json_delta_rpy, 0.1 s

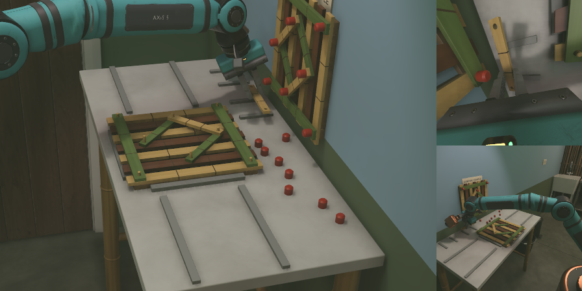R 1089 -23 43, 36 -15 -92, -86 34 -39, 18. Camera 56 -1249 853, 52 68 -52, 81 -58 4

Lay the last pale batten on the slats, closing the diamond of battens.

{"arm": {"position": {"x": -18.6, "y": -1.7, "z": 9.8}, "rotation": {"roll": 0.0, "pitch": -0.1, "yaw": 2.8}, "grip": 0.00}}
